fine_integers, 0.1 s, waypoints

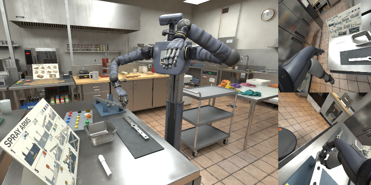R 416 -222 986, 0 -1 -100, 19 98 -1, 20, tips 15 30 124, 24 65 125, 6 64 124, -10 41 57, -22 41 52. L 563 236 1327, 0 0 -100, -100 0 0, 96, tips 15 12 123, 21 -106 124, 4 -106 125, -13 -107 122, -28 -104 102. Base. Camera 1281 565 1392, -78 -57 -26, -59 81 1
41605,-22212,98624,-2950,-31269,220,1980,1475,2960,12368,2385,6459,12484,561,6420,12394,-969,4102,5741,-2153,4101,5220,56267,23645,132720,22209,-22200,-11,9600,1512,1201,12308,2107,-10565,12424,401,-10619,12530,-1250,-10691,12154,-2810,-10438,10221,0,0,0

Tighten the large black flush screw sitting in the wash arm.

41479,-22041,98597,-11802,-29107,99,486,1758,4470,11967,2184,5567,12292,586,5845,12233,-1063,4230,5579,-2145,4180,5082,56310,23656,132726,22214,-22204,-5,9600,1512,1201,12308,2107,-10565,12424,401,-10619,12530,-1250,-10691,12154,-2811,-10437,10221,-3,-1,-1
